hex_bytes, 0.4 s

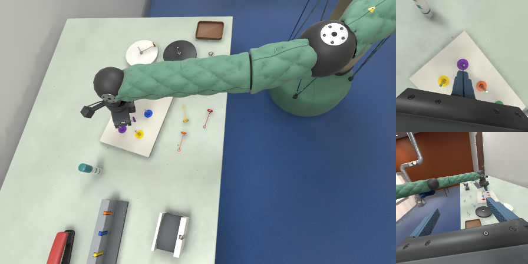R 12 392 885, -12 7 -99, -99 -1 12, 110. L -331 636 267, -30 95 -10, -31 0 95, 1. Camera 692, -11 94 33, 99 12 0

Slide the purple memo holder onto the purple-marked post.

8008008008008008000007F6800824800800800FEE
